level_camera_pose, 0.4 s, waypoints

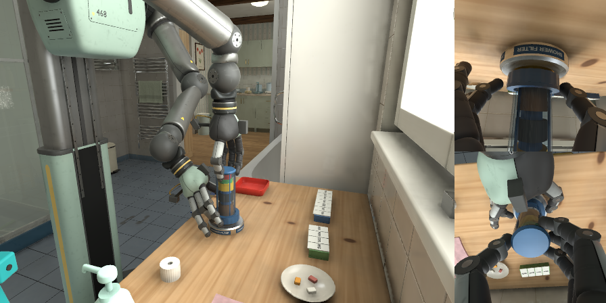R -6 227 666, 1 100 0, 37 0 93, 45, tips 0 -31 144, 23 20 146, 0 31 147, -23 22 146. L -12 341 664, 68 71 -21, 30 0 96, 77, tips 0 50 145, 23 -82 143, 0 -45 147, -23 -82 143. Base. Camera 385, 0 25 97, 100 0 0
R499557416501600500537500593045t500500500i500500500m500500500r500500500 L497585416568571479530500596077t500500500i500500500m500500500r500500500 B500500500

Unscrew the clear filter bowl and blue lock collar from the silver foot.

R498559416500600500537500593030t500531488i500486495m500478495r500483495 L498585417534570438588500548084t500502500i500481488m500495500r500481486
